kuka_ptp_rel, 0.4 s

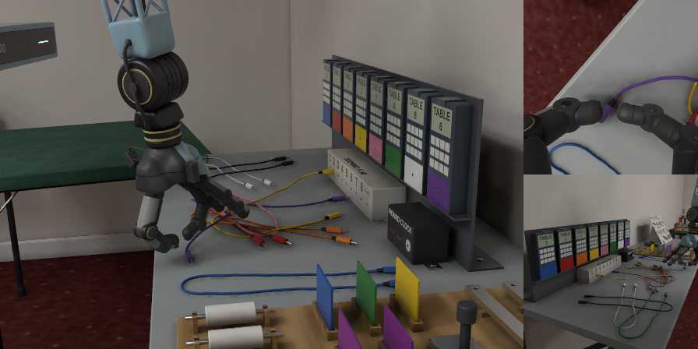R joints 39 53 10 122 -8 4 -76, 521 -230 27, 8 10 -99, 62 77 13, 13, tips 0 -20 157, 30 122 159, 0 16 158, -30 123 159. Torso joints 627. Base. Camera 704 -1193 411, -5 96 -27, 100 4 -3

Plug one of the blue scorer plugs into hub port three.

PTP_REL {A1 -0.31, A2 -3.38, A3 0.92, A4 -3.63, A5 -0.43, A6 7.81, A7 -5.64}
GRIP(16.1)
SET_thumb({thumb_x 0.0, thumb_y -5.3, thumb_z 3.4})
SET_index({index_x 0.0, index_y 5.1, index_z -4.2})
SET_middle({middle_x 0.0, middle_y 8.5, middle_z 4.6})
SET_ring({ring_x 0.0, ring_y 5.1, ring_z -4.3})
